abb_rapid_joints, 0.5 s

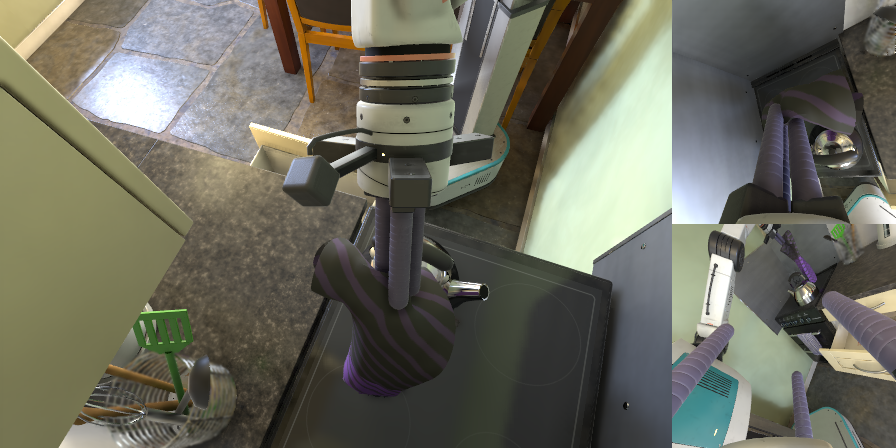R joints 159 83 21 138 14 -40 89, 423 -89 1194, 10 99 -7, 99 -9 14, 116. L joints 122 11 -87 48 -141 74 -48, 648 807 1310, 29 58 -76, 63 -71 -31, 9. Torso joints 745. Camera 700 884 1633, -7 -43 -90, -92 37 -11
T_ROB_R: MoveAbsJ [159.0,83.3,20.9,137.6,14.2,-39.5,89.0], vmax, fine, tool0;
T_ROB_R: g_MoveTo 116.0;
T_ROB_L: MoveAbsJ [121.7,11.2,-87.5,48.3,-141.0,74.3,-47.9], vmax, fine, tool0;
T_ROB_L: g_MoveTo 9.5;
Set_torso [744.8];

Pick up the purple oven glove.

T_ROB_R: MoveAbsJ [159.2,83.3,20.9,137.6,14.2,-39.5,89.2], vmax, fine, tool0;
T_ROB_L: MoveAbsJ [124.4,0.7,-85.1,66.4,-147.2,78.2,-56.8], vmax, fine, tool0;
T_ROB_L: g_MoveTo 5.1;
Set_torso [743.8];
